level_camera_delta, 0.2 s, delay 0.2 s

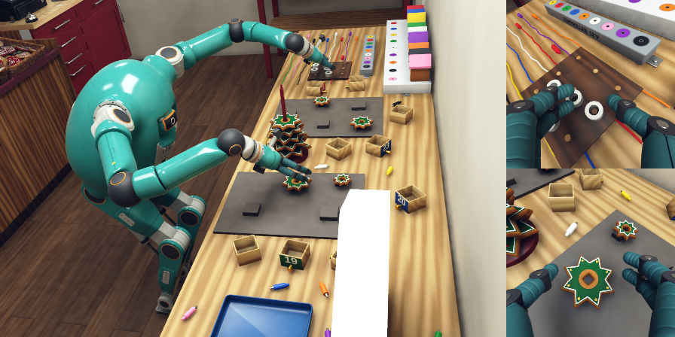R 10 792 1148, 66 68 33, 53 -11 -84, 79, tips 0 -49 145, 12 47 146, -12 48 146. L 197 804 1892, 56 65 52, 51 22 -83, 40, tips 0 29 145, 12 -28 147, -12 -28 147. Base. Camera 866, -8 56 83, 99 14 0

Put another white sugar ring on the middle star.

R500500500500500500499t500500500i500501500m500500501 L499514500500500500501t500500500i500500500m500500500 B500500500
